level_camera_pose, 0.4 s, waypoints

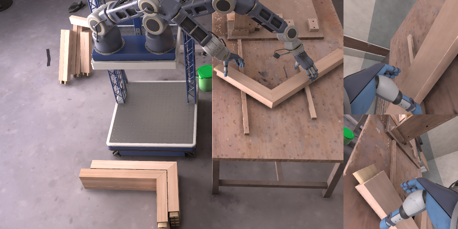R 203 1168 1301, 16 97 -18, 74 0 68, 81, tips 13 -10 103, 18 89 104, 3 90 105, -11 90 102. L 529 1168 1247, 23 96 16, -57 0 82, 81, tips 13 10 103, 18 -89 104, 3 -89 105, -11 -90 102. Camera 2042, -6 75 66, 100 8 0
R551792575516597482574500568081t500500500i500500500m500500500r500500500 L632792562523596516443500582081t500500500i500500500m500500500r500500500

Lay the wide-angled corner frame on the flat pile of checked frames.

R551802575517597482573500568081 L632802562
